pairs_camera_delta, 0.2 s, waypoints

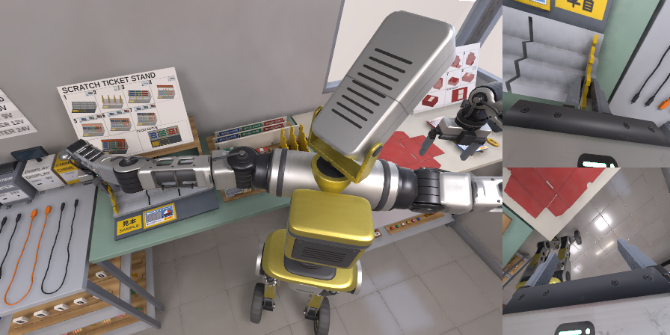R 611 -44 780, 3 66 75, 98 13 -16, 110. L -554 83 961, 3 66 75, -94 28 -20, 20. Base. Camera 852, -3 -66 -75

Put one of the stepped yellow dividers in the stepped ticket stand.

R: position x=-1 y=-1 z=+0 | L: position x=+0 y=-12 z=-12 rotation rx=-0.7 ry=+0.1 rz=+0.1 grip=-1 | base forward=+0 left=+0 turn_left=+0.0
